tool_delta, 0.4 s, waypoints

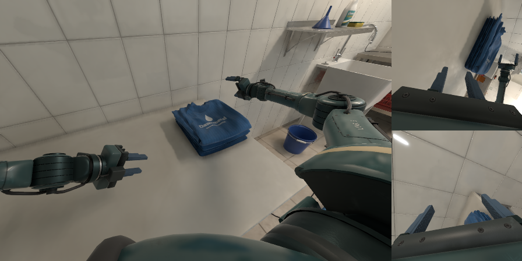R 208 321 764, -47 24 85, 56 83 8, 110. L -185 382 284, 52 64 57, 43 -77 47, 41. Base. Head -28 40. Camera 1297, 0 64 77, 100 0 0

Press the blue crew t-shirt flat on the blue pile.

R480465521505503548500 L500500500500500500500 B500500500
